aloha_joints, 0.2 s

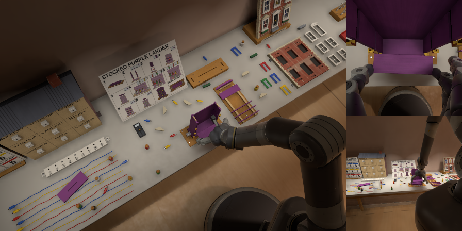R joints 28 35 5 128 42 -10 56, 535 -222 91, 36 -21 -91, -48 -87 1, 121, tips 0 -76 176, 30 98 175, 0 69 178, -30 98 176. Torso joints 842. Base. Camera 483 228 1300, 21 -33 -92, -84 -54 0
[0.493, 0.602, 0.092, 2.230, 0.733, -0.175, 0.985, 0.80, 0.000, -0.076, 0.176, 0.030, 0.098, 0.175, 0.000, 0.069, 0.178, -0.030, 0.098, 0.176, 0.842, 0.000, 0.000, 0.000]

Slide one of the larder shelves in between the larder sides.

[0.475, 0.604, 0.074, 2.217, 0.740, -0.162, 0.977, 0.70, 0.000, -0.061, 0.178, 0.030, 0.098, 0.175, 0.000, 0.046, 0.179, -0.030, 0.098, 0.176, 0.842, 0.000, 0.000, 0.000]
